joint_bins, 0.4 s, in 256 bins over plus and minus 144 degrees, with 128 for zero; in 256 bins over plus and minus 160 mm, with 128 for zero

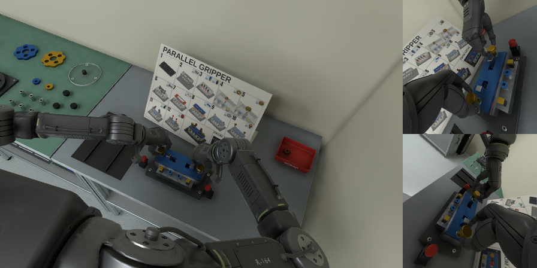R joints 27 50 -52 95 77 -52 -47, 444 -201 98, -1 -6 -100, 31 95 -6, 17, tips 13 20 104, 11 63 106, 5 36 61, -8 33 54, -18 32 48. L joints 45 19 -83 90 26 -49 37, 460 -59 96, 0 -2 -100, -72 69 -1, 14, tips 12 -21 104, 13 -59 105, 5 -36 59, -8 -33 52, -18 -33 47. Torso joints 933. Base. Camera 70 -265 876, 53 11 -84, 28 -96 6

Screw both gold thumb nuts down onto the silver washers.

130 126 127 124 132 123 118 0 128 130 128 128 126 128 128 128 128 128 128 128 128 128 128 126 126 130 127 124 121 135 0 129 124 127 129 131 127 128 128 127 128 128 127 128 128 128 128 128 128 128
